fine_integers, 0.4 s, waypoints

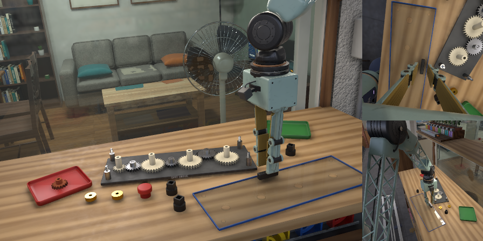R 490 418 55, 0 0 -100, 100 9 0, 34. Base. Camera -226 816 495, 91 -22 -36, -26 -96 -7
48967,41849,5542,21211,23134,-23,3374,0,0,0

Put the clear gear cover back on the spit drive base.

48850,41601,3152,21213,23135,-24,3373,7,-11,-1
